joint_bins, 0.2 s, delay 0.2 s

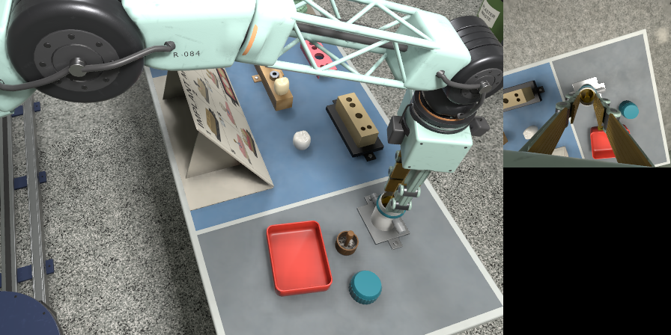R joints 8 69 41 0 70 -164, 1099 -156 115, 0 0 -100, -41 -91 0, 36. Torso joints 207. Camera 689 -492 858, 18 53 -83, 95 -31 1

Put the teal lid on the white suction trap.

132 120 141 128 123 129 111 128
